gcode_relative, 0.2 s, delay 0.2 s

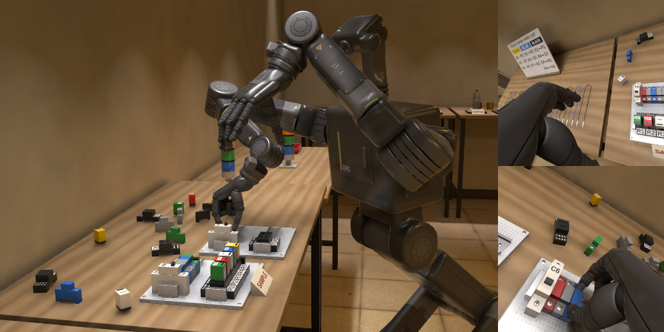R 409 -129 55, 10 15 -98, 80 -60 -1, 11, tips 15 27 125, 15 61 125, 7 45 63, -10 43 56, -22 41 51. L 486 233 338, 0 0 -100, -100 0 0, 96, tips 15 12 123, 21 -106 124, 4 -106 125, -13 -107 122, -28 -104 102. Base. Camera 901 1178 502, -39 -90 -20, -92 40 -3

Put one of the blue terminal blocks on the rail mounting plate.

T1 G91 G1 X0.3 Y-0.1 Z4.1 A0.0 B0.0 C0.0 S16.5
T1 M100 (thumb) -0.1 -1.8 0.1
T1 M100 (index) -0.2 1.9 0.3
